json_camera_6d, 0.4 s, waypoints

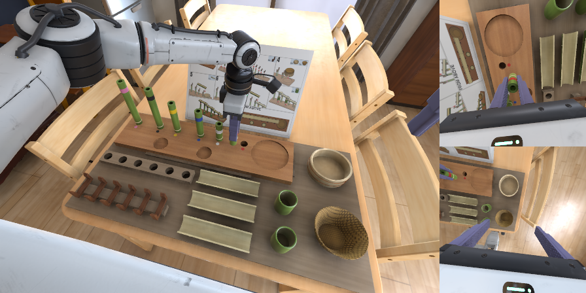R 358 -18 276, 0 62 79, 97 19 -15, 128. L 46 -41 615, 0 62 78, -25 76 -60, 24. Base. Head 14 52. Camera 1280, 0 -62 -79
{"right": {"position": [0.358, -0.018, 0.276], "rotation": [0.243, -0.765, 0.597, 0.970, 0.191, -0.151], "gripper": 0.128}, "left": {"position": [0.046, -0.041, 0.615], "rotation": [0.967, 0.199, -0.157, -0.253, 0.756, -0.604], "gripper": 0.024}, "base": [0.000, 0.000, 0.000], "head": [0.246, 0.907]}

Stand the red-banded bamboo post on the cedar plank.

{"right": {"position": [0.359, -0.018, 0.276], "rotation": [0.243, -0.764, 0.597, 0.970, 0.192, -0.150], "gripper": 0.128}, "left": {"position": [0.086, -0.046, 0.644], "rotation": [0.967, 0.198, -0.158, -0.254, 0.765, -0.592], "gripper": 0.000}, "base": [0.000, 0.000, 0.000], "head": [0.247, 0.905]}
